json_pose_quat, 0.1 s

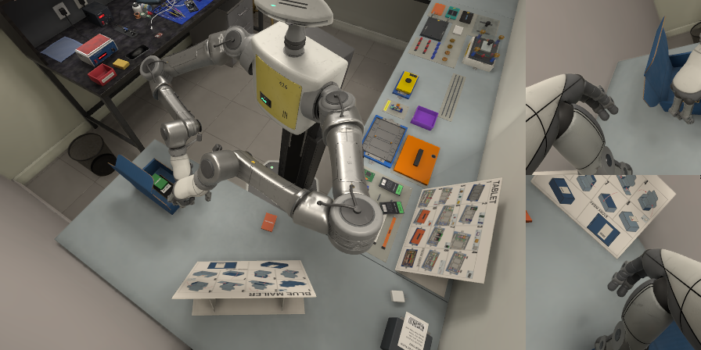R 522 -71 148, 1 0 -100, 55 83 1, 66, tips 12 10 134, 26 91 135, 7 92 135, -11 43 71. L 571 87 331, 0 0 -100, -82 57 0, 71, tips 12 -8 134, 26 -95 135, 7 -95 135, -11 -43 72. Base. Camera 635 484 1092, -33 -36 -87, -74 68 0
{"right": {"position": [0.522, -0.071, 0.148], "rotation": [0.004, 0.289, 0.957, 0.004], "gripper": 0.066, "thumb": [0.012, 0.010, 0.134], "index": [0.026, 0.091, 0.135], "middle": [0.007, 0.092, 0.135], "ring": [-0.011, 0.043, 0.071]}, "left": {"position": [0.571, 0.087, 0.331], "rotation": [0.000, -0.465, 0.885, -0.002], "gripper": 0.071, "thumb": [0.012, -0.008, 0.134], "index": [0.026, -0.095, 0.135], "middle": [0.007, -0.095, 0.135], "ring": [-0.011, -0.043, 0.072]}, "base": [0.000, 0.000, 0.000]}

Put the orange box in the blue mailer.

{"right": {"position": [0.495, -0.021, 0.149], "rotation": [-0.002, 0.213, 0.977, 0.007], "gripper": 0.065, "thumb": [0.012, 0.009, 0.133]}, "left": {"thumb": [0.011, -0.008, 0.134], "index": [0.026, -0.094, 0.135], "middle": [0.007, -0.094, 0.135]}}
